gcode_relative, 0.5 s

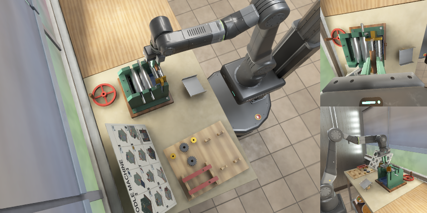R 590 -118 257, 16 0 -99, -99 0 -16, 16. Base. Camera 729 362 1144, -9 -30 -95, -93 37 -3

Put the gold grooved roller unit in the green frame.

G91 G1 X-0.3 Y-0.6 Z-11.1 A0.0 B0.1 C-0.5 S0.2
